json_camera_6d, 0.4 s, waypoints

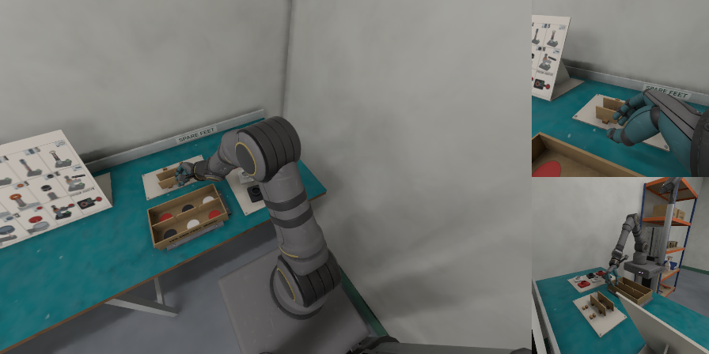R -314 15 738, -60 64 47, -42 -76 50, 16, tips 13 25 104, 18 54 106, 3 54 105. Base. Camera 1485, 0 -61 -79
{"arm": {"position": [-0.314, 0.015, 0.738], "rotation": [-0.679, -0.107, -0.727, -0.417, -0.758, 0.502], "gripper": 0.016, "thumb": [0.013, 0.025, 0.104], "index": [0.018, 0.054, 0.106], "middle": [0.003, 0.054, 0.105]}, "base": [0.000, 0.000, 0.000]}

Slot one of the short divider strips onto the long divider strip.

{"arm": {"position": [-0.359, -0.059, 0.818], "rotation": [-0.716, -0.066, -0.695, -0.464, -0.699, 0.544], "gripper": 0.017, "thumb": [0.013, 0.025, 0.105], "index": [0.018, 0.054, 0.106], "middle": [0.003, 0.054, 0.106]}, "base": [0.000, 0.000, 0.000]}
